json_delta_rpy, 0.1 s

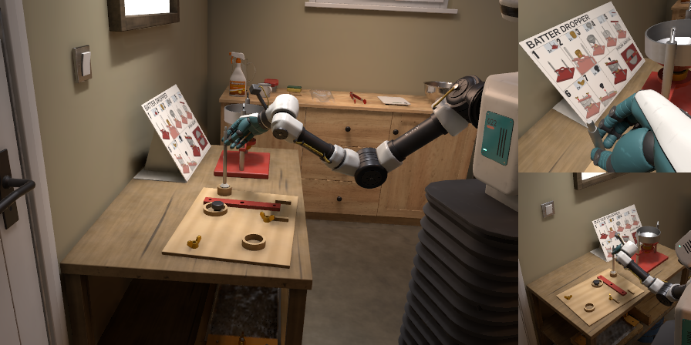R 636 -492 190, 73 0 -69, 0 -100 0, 7, tips 15 34 124, 21 58 125, 4 55 125, -13 51 121, -27 54 109. Base. Camera 838 821 595, -21 -91 -36, -98 21 5

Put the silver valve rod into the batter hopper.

{"arm": {"position": {"x": 0.2, "y": -0.2, "z": 1.9}, "grip": 0.00, "thumb": {"thumb_x": 0.5, "thumb_y": 3.3, "thumb_z": -1.7}, "index": {"index_x": -0.4, "index_y": -2.0, "index_z": -0.8}, "middle": {"middle_x": 0.5, "middle_y": -1.2, "middle_z": -0.9}}}
